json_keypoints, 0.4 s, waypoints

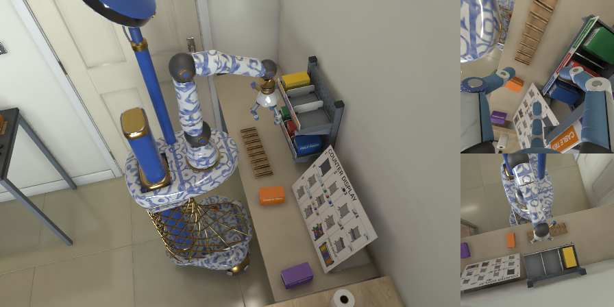R 372 4 1115, 2 0 -100, 99 -16 2, 81, tips 0 -48 146, 42 24 146, -42 24 146. Base. Camera -13 -980 2217, 12 60 -79, 95 -29 -8
{"arm": {"points": [369.5, 4.4, 1234.5, 322.0, 12.4, 1113.5, 422.0, -3.8, 1115.6], "thumb": [0.0, -48.4, 146.5], "index": [42.0, 24.3, 146.4], "middle": [-42.5, 24.3, 146.1]}, "base": [0.0, 0.0, 0.000]}

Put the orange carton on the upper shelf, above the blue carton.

{"arm": {"points": [329.3, -102.8, 1142.4, 281.2, -94.1, 1021.6, 380.8, -114.2, 1023.2], "thumb": [0.0, -48.6, 146.5], "index": [41.8, 23.9, 146.4], "middle": [-42.8, 24.4, 146.2]}, "base": [-0.1, 0.0, 0.000]}
